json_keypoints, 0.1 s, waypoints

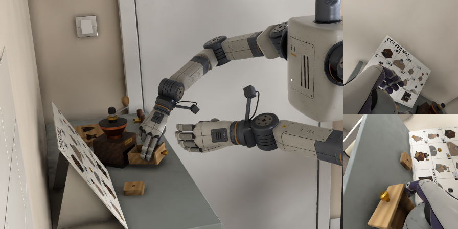R 553 -259 43, 29 -18 -94, 51 86 -1, 73, tips 15 4 124, 23 92 125, 6 92 125, -10 43 56, -22 42 51. L 501 115 251, 24 -96 -18, -97 -24 0, 50, tips 15 -14 125, 21 -79 126, 4 -79 125, -13 -80 122, -28 -81 109. Camera 842 1465 747, -20 -93 -31, -97 23 -6
{"right": {"points": [517.5, -236.9, 155.6, 529.2, -298.8, 43.4, 576.5, -219.1, 42.7], "thumb": [14.9, 4.0, 124.3], "index": [23.5, 91.6, 125.3], "middle": [6.3, 91.7, 125.2], "ring": [-10.4, 43.3, 55.6], "little": [-21.8, 41.9, 51.2]}, "left": {"points": [472.3, 229.8, 271.6, 466.7, 106.7, 250.6, 535.0, 123.7, 250.5], "thumb": [14.7, -13.8, 124.8], "index": [21.1, -79.4, 125.7], "middle": [4.0, -79.1, 125.4], "ring": [-12.6, -79.7, 121.8], "little": [-27.6, -81.4, 109.3]}}

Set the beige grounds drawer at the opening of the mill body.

{"right": {"points": [524.7, -246.2, 151.7, 541.3, -300.6, 39.0, 580.6, -233.1, 39.3], "thumb": [15.8, 25.9, 123.3], "index": [22.8, 80.1, 125.5], "middle": [6.1, 82.5, 124.9], "ring": [-10.1, 42.8, 55.5], "little": [-21.0, 40.6, 52.6]}, "left": {"points": [472.1, 230.0, 271.7, 466.4, 106.8, 250.7, 534.8, 123.9, 250.6], "thumb": [14.8, -13.8, 124.8], "index": [21.1, -78.6, 125.7], "middle": [4.0, -79.1, 125.3], "ring": [-12.5, -79.9, 121.9], "little": [-27.2, -81.2, 109.4]}}
